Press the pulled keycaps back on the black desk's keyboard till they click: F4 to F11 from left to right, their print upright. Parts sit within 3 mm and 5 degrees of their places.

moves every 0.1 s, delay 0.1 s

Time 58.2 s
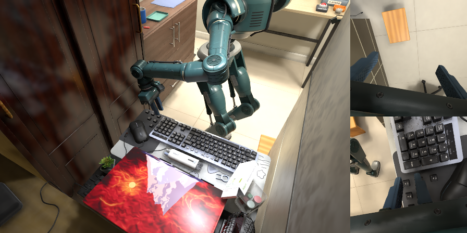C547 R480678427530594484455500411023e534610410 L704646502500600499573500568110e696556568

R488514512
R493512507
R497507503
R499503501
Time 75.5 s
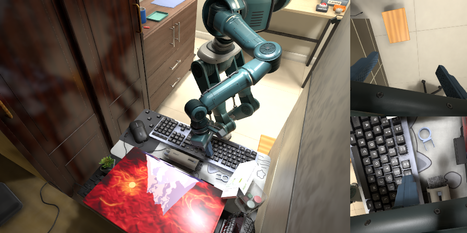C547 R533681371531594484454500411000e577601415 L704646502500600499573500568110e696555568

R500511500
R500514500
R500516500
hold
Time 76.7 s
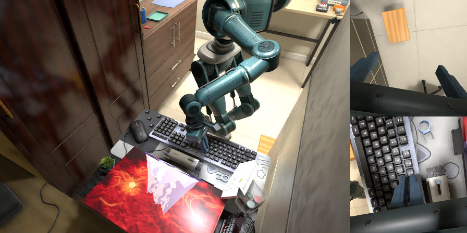C547 R529678374531594485455500411007e574599414 L704646502500600499573500568110e696556568

R462500529
R463500528
R462500528
R462500528
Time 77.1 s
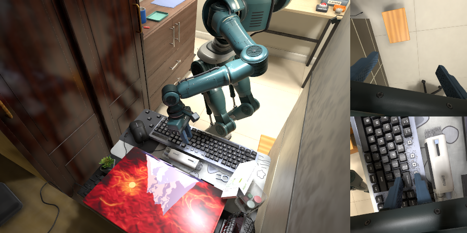C547 R513677386531594484455500411023e564602411 L704646502500600499573500568110e696556568

R462500527
R463500528
R463500528
R463502528
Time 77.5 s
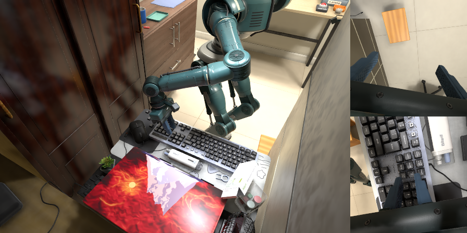C547 R496677398531594485455500411023e549605409 L704646502500600499573500568110e696556568

R463504527
R470508522
R477512517
R486514511
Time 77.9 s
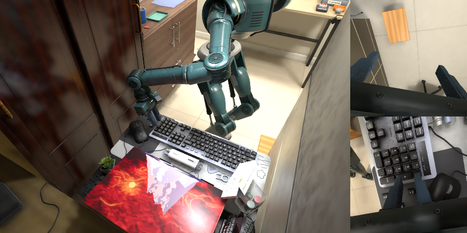C547 R478679410531594485455500411023e534608410 L704646502500600499573500568110e696556568

R492512506
R497507502
R499503500
hold
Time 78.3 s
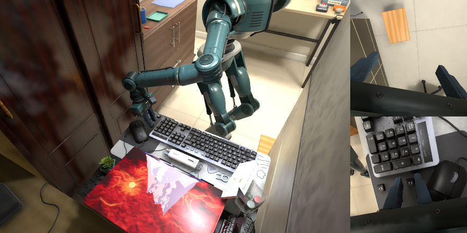C547 R474683414531594485455500411023e529610411 L704646502500600499573500568110e696556568

hold
R501505501
R501510501
R501509500
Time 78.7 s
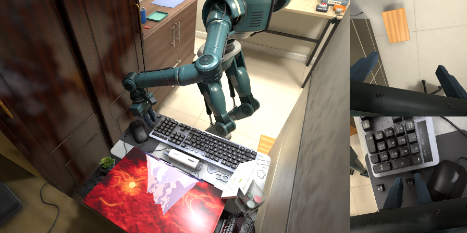C547 R474685414530594485455500411023e528610411 L704646502500600499573500568110e696556568

R500506500
hold
hold
R500500500500499500489
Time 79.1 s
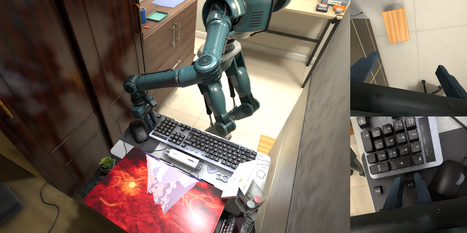C547 R474687414530594485455500411023e528611412 L704646502500600499573500568110e696556568

hold
hold
hold
hold
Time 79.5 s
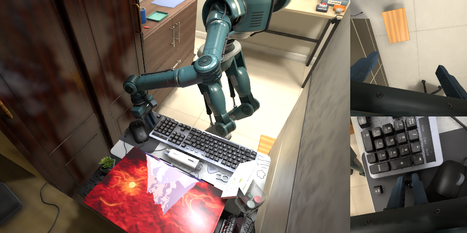C547 R474687414531594485456500410015e528611412 L704646502500600499573500568110e696556568

R500500500500500500497
R500500500500500500497
R500500500500500500497
hold
R500499500
R500494500
R501488500
R503483498
R505481496
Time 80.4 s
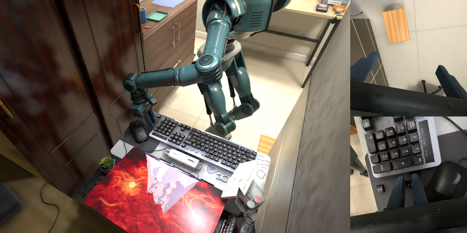C547 R475684414530594485455500410015e529610411 L704646502500600499573500568110e696556568

R511482491
R519485486
R529490478
R536495472500501500500
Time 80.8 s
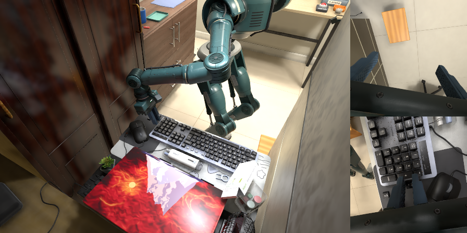C547 R481677409530594485455500410015e535607410 L704646502501600500573500568110e696556568

R539499470
R540500469
R539500470e536490502
R539500470e532489503
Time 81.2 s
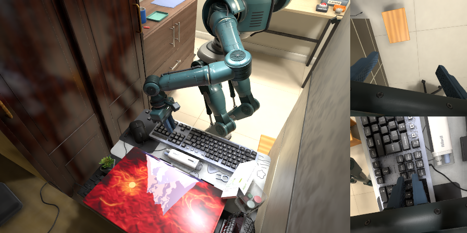C547 R498676396530594485455500411015e552604409 L704646502500600500573500568110e696556568

R540501471
R540501470
R539501470
R537502471
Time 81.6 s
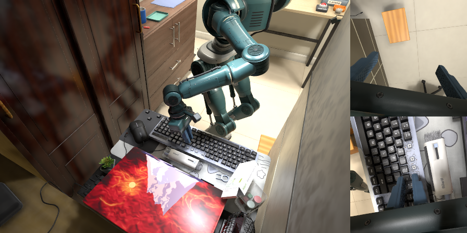C547 R514676385530594485455500411015e566601411 L704646502500600500573500568110e696555568

R532504476
R523506483
R514507489
R508506494
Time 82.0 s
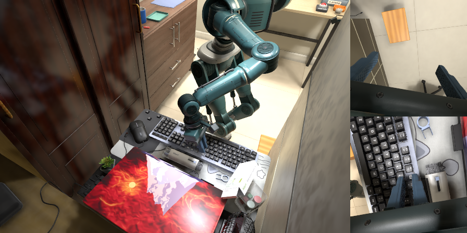C547 R528678374531594485455500411015e574600414 L704646502500600499573500568110e696555568

R502503498
R500501499
hold
hold
R499503500
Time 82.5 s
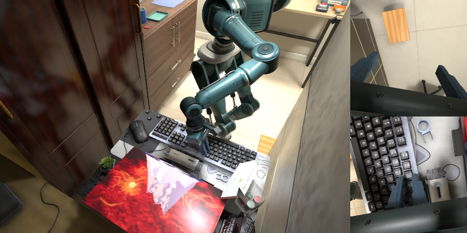C547 R530680373531594485455500411015e575601414 L704646502500600499573500568110e696555568

R499505500
R500506500
R500504500
R500502500
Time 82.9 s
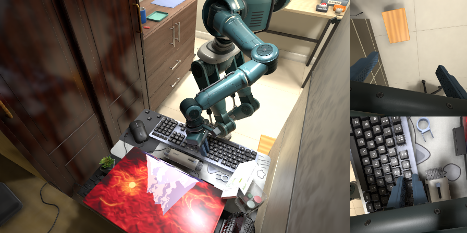C547 R529681373531594485455500411015e575602414 L704646502500600499573500568110e696555568

R500501500500501500507
hold
R500500500500500500500
hold
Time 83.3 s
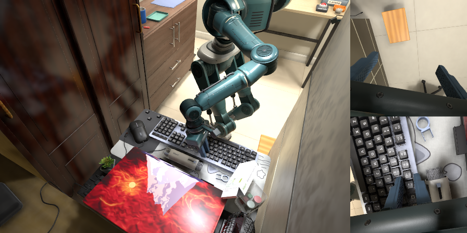C547 R529682373530594484454500411021e574602414 L704646502500600499573500568110e696555568

R500499500
R500496500
R500494500
R500495500
hold
